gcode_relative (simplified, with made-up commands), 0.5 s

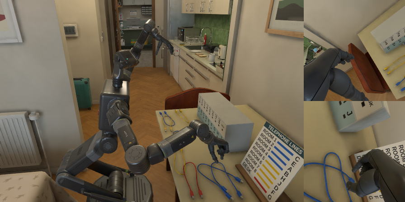R 548 -454 882, 19 -32 -93, 86 52 0, 14, tips 15 26 125, 15 67 125, 6 43 74, -10 40 66, -21 39 59. L 399 297 1266, 0 0 -100, -100 0 0, 96, tips 15 12 123, 21 -106 124, 4 -106 125, -13 -107 122, -28 -104 102. Base. Camera 136 -1223 1557, 10 91 -40, 99 -11 -2

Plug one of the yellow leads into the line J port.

T1 G91 G1 X-39.0 Y143.9 Z7.4 A4.0 B2.5 C23.7 S13.6
T2 G91 G1 X0.3 Y0.2 Z-0.1
